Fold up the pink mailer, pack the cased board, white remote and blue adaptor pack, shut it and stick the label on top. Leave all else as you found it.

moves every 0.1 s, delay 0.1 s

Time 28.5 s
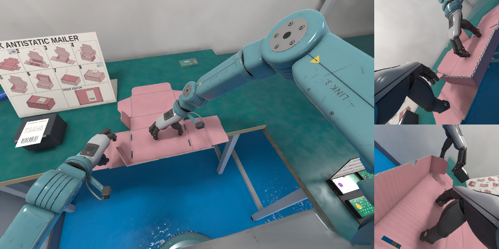C552 R480632343498600507401499483083t516498624i521595625m504595625e549535322 L432620318485588544482542411058t515490624i521417626m504416625e405603211 E486552

Rt501500501 L496517479514507509500
Ri500499501 L499524488509505506500
Ri500499500 L499531500
Rt501500500 L496524515
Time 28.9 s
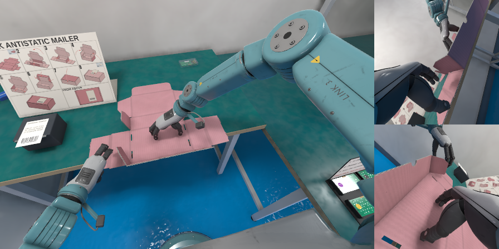C552 R480632343498600507401499483082t515498624i521595626m504595625e549535322 L429628311480576561469554422059t515490624i521416626m504416625e407601194 E486552

Rt500501500i500501500m500499500 L495511525499500501500t500499500
Rt500506501i500498501m500498500 L496503521495500504500i500501500m500501500
Rt500511501i500495501m500496500 L499502510490500507500t500498500i500503500m500503500
Rt500510501m500497500 L500501503488500509500t500496500i500502500m500501500e480493522
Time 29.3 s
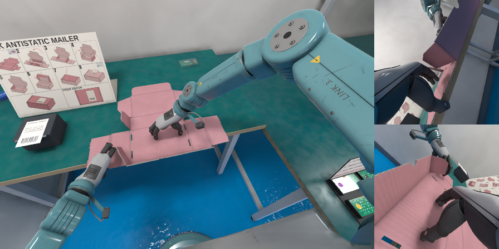C552 R480632343498600507401499483082t515498624i521595626m504595625e549535322 L428634317478577560467552421058t515490624i521416626m504416625e408603201 E486552

L500501502487500509500t500489500i500505500m500502500
L501500502488500510500t501483498i500508499m500504499
Rt500508500i500495500 L501499502489500511500t500483498i500510499
Rt500507500i500496500m500499500 L501499503489501511500t500484498i500511499m500505500
